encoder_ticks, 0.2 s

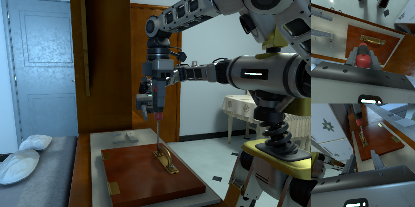R joints 80 77 -93 114 -31 45 -81, 395 -166 114, 12 90 -41, 99 -13 0, 45. L joints 127 4 -114 82 -50 78 68, 422 -31 193, 1 1 -100, -3 100 0, 33. Torso joints 440. Base. Camera 619 563 298, -30 -94 -17, -95 30 0
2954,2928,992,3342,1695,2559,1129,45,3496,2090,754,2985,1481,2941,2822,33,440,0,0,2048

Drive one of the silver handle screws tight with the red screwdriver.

2955,2928,992,3341,1695,2559,1130,45,3459,2106,799,2987,1436,2970,2498,0,439,0,0,2048
